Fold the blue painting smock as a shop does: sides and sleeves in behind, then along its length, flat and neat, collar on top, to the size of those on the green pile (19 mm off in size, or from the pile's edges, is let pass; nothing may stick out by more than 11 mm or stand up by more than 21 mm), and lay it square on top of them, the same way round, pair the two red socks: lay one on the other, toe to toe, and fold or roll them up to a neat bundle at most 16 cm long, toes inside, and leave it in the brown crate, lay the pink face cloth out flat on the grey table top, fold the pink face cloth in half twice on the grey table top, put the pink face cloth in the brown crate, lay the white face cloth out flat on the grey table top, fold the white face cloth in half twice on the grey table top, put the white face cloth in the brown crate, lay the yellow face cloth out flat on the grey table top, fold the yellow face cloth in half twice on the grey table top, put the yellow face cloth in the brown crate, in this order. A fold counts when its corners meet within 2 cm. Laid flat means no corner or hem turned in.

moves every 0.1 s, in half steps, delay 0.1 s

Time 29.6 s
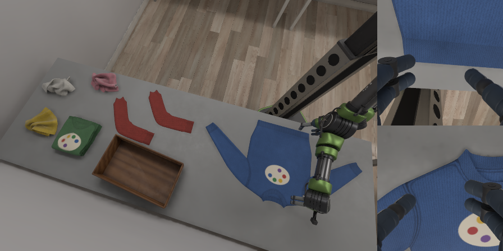C570 R644745231500600499404500528056t500463646i512536647m488536647e664681314 L674745329497600501404497528056t500537645i512464646m488464646e765688371

hold
hold
R502498502
R502502502 L502502502
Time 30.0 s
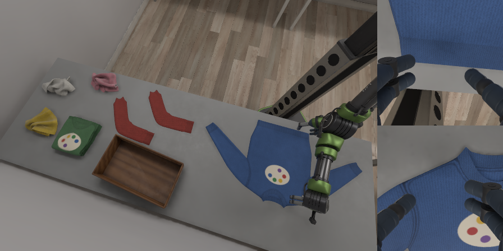C570 R643746231500600500404500528056t500463646i512536647m488536647e664681314 L673746330500600500404500528056t500537645i512464646m488464646e764687371

R502518500 L502518500
R502538500 L502538500
R502552498 L504552499
R502552498 L504554499
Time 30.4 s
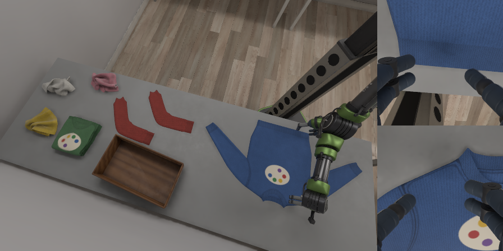C570 R644751231500600500404500528056t500463646i512536647m488536647e664680313 L673751330500600500404500528056t500537645i512464646m488464646e763687371

R502538500 L504542501
R502524502 L504526503
R502514502 L502514502
R502510502 L502512502
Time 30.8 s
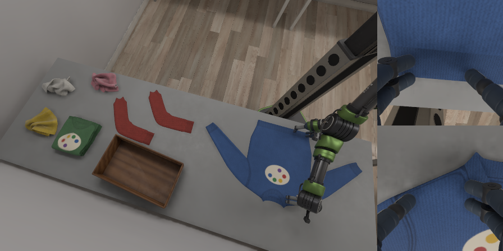C570 R644758231500600500404500528056t500463646i512536647m488536647e663679311 L674758329500600500404499528056t500537645i512464646m488464646e763687370

R502510502 L502512502
R502510502 L502510502
L502506502
R502502502
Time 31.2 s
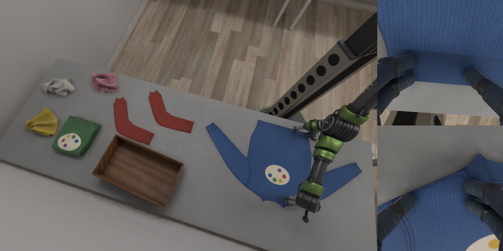C570 R644760231500600500404500528056t500463646i512536647m488536647e663679311 L674760329499600500404499528056t500537645i512464646m488464646e763687370

hold
hold
Rt500504500i500496500m500496500 Lt500496500i500504500m500504500
Rt500505500i500495500m500495500 Lt500495500i500505500m500505500
Rt500505500
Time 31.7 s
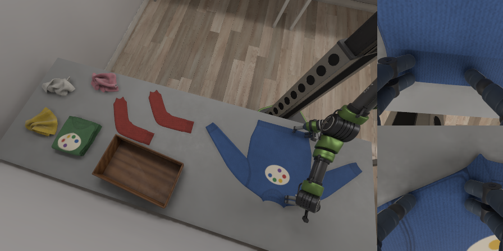C570 R644760231499600500404499528055t500463646i512535646m488536646e663679310 L674760329500600500404500528056t500537645i512464646m488464646e763687370

Rt500505500i500495500m500495500 Lt500495500i500505500m500504500
Rt500505500i500495500m500495500 L502502502t500496500i500504500m500504500
Rt500505500i500495500m500495500 Lt500496500i500504500m500504500
Rt500505500i500495500m500495500 Lt500496500i500504500m500504500
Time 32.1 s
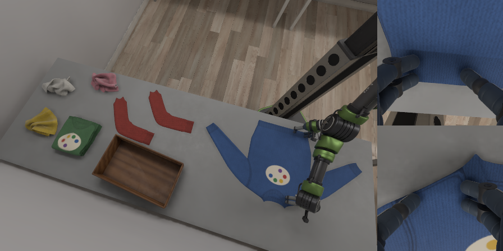C570 R644760230499600500404499528045t500469646i512531647m488531646e663679310 L674760329500600500404500528045t500531645i512469646m488469646e763687370

Rt500505500i500495500m500495500 Lt500496500i500504500m500504500
Rt500505500i500495500m500495500 L502502502t500496500i500504500m500504500
Rt500505500i500495500m500495500 Lt500496500i500504500
Rt500505500i500495500m500495500 Lt500496500i500504500m500504500
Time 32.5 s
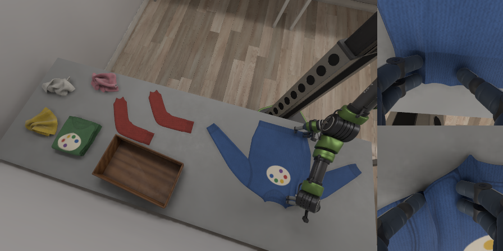C570 R644760230499600500404499528033t500475646i512525646m488525646e663679310 L674760329499600500404500528037t500527645i512473646m488473646e763687370

Rt500505500i500495500m500495500 Lt500496500i500504500
Rt500505500i500495500m500496500 Lt500496501i500504501m500504501
Rt500505500i500495500m500496500 Lt500496501i500504501
Rt500505500i500495500m500496500 Lt500495500i500504500m500504500
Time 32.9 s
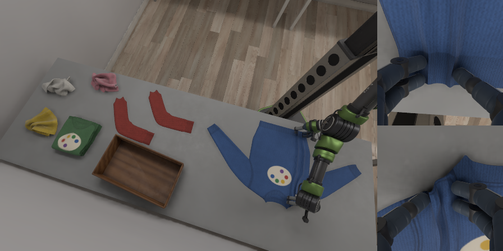C570 R644760230499600500404500528024t500480646i512521646m488521646e663679310 L674760329499600500404499528030t500523645i512477646m488476646e763687370

Rt500505500i500495500m500496500 Lt500494500i500505500m500505500
Rt500505500i500495500m500496500 Lt500494500i500506500m500505500
Rt500505500i500495500m500496500 Lt500494500m500504500
Rt500506500i500495500m500496500 Lt500494500i500505500m500504500
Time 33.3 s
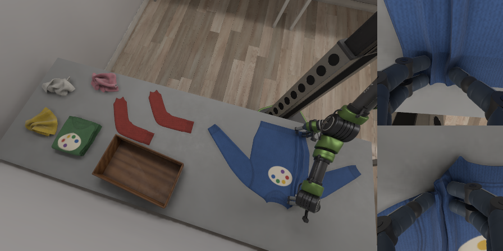C570 R644760230500600500404500528014t500485646i512516647m488517646e663679310 L674760329499600500404499528020t500518646i512481647m488481646e763687370

Rt500506500i500495500m500496500 Lt500494500i500505500m500504501
Rt500506500i500495500m500496500 Lt500494500i500505500m500504501
Rt500506500i500495500m500496500 Lt500494500i500505500m500505500
Rt500506500i500494500m500495500 Lt500494500i500506500m500506500
